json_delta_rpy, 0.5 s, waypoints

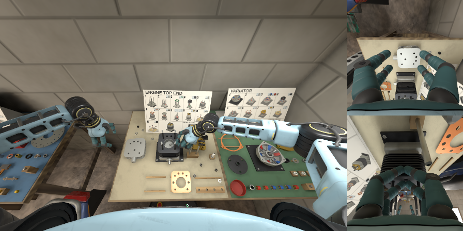R 403 -36 939, -1 53 -85, -100 -1 0, 0, tips 18 -8 130, 19 5 128, -19 7 130, -19 -5 130. L 397 325 1004, 0 0 -100, 100 1 0, 57, tips 18 36 131, 19 -37 131, -19 -36 131, -19 37 131. Base. Head 0 52. Camera 129 1 1526, 62 0 -79, 0 -100 0

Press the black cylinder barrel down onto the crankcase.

{"right": {"position": {"x": 0.4, "y": -0.6, "z": -0.3}, "rotation": {"roll": -0.1, "pitch": -0.1, "yaw": 0.0}, "grip": 0.04, "thumb": {"thumb_x": 0.0, "thumb_y": -5.6, "thumb_z": 1.8}, "index": {"index_x": 0.0, "index_y": 8.8, "index_z": 2.5}, "middle": {"middle_x": 0.0, "middle_y": 3.8, "middle_z": 1.3}, "ring": {"ring_x": 0.0, "ring_y": -6.2, "ring_z": 1.0}}, "left": {"position": {"x": 0.2, "y": -2.2, "z": 0.9}, "grip": 0.52, "thumb": {"thumb_x": 0.0, "thumb_y": 0.2, "thumb_z": 0.0}, "index": {"index_x": 0.0, "index_y": -0.9, "index_z": -0.1}, "middle": {"middle_x": 0.0, "middle_y": 0.0, "middle_z": -0.1}, "ring": {"ring_x": 0.0, "ring_y": 0.3, "ring_z": 0.0}}, "base": {"forward": 0.3, "left": 0.1, "turn_left": 0.0}}
